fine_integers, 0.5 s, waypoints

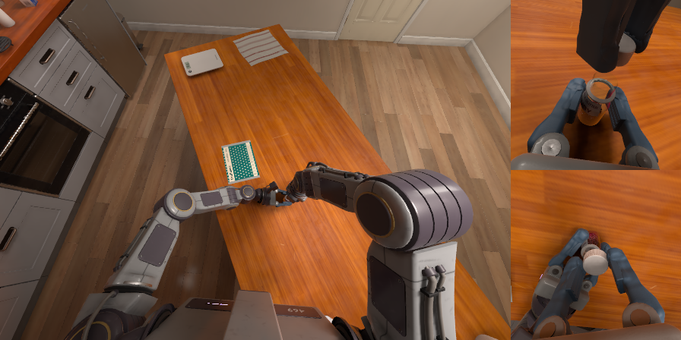R 369 -131 91, 0 0 -100, -61 -79 0, 24. L 369 -121 30, 4 -96 -29, -100 -4 0, 22. Base. Camera 216 4 728, 36 2 -93, 6 -100 0
36932,-13145,9063,-29697,10135,68,2353,36891,-12115,3023,14566,-13990,10792,2187,0,0,0

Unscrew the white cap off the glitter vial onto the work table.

37115,-19537,3747,-29732,10168,-9,16,36890,-12129,3012,14571,-13989,10786,4795,-10,-15,0
